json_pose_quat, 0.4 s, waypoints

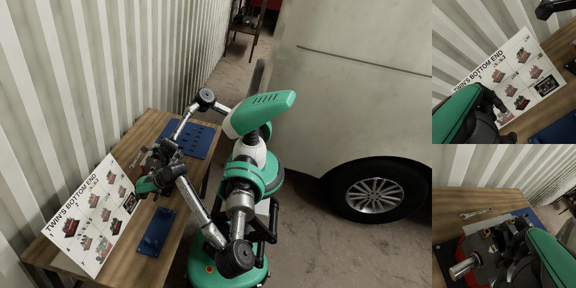R 448 45 179, 0 0 -100, 51 -86 1, 6, tips 18 31 106, 18 60 108, 7 45 63, -10 42 56, -22 42 51. L 382 340 282, 0 1 -100, -100 1 0, 22, tips 15 -21 124, 15 -72 125, 6 -43 74, -10 -40 66, -21 -39 60. Base. Camera 96 935 1112, 9 -77 -63, -96 -23 14
{"right": {"position": [0.448, 0.045, 0.179], "rotation": [0.003, 0.965, 0.263, 0.001], "gripper": 0.006, "thumb": [0.018, 0.031, 0.106], "index": [0.018, 0.060, 0.108], "middle": [0.007, 0.045, 0.063], "ring": [-0.010, 0.042, 0.056], "little": [-0.022, 0.042, 0.051]}, "left": {"position": [0.382, 0.340, 0.282], "rotation": [0.001, -0.703, 0.712, 0.004], "gripper": 0.022, "thumb": [0.015, -0.021, 0.124], "index": [0.015, -0.072, 0.125], "middle": [0.006, -0.043, 0.074], "ring": [-0.010, -0.040, 0.066], "little": [-0.021, -0.039, 0.060]}, "base": [0.000, 0.000, 0.000]}

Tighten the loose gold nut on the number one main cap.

{"right": {"position": [0.448, 0.043, 0.182], "rotation": [0.001, 0.740, 0.673, -0.002], "gripper": 0.008, "index": [0.018, 0.063, 0.108], "middle": [0.007, 0.044, 0.069], "ring": [-0.010, 0.042, 0.059], "little": [-0.021, 0.040, 0.055]}, "left": {"position": [0.381, 0.340, 0.282], "index": [0.015, -0.073, 0.125], "middle": [0.006, -0.044, 0.073]}}
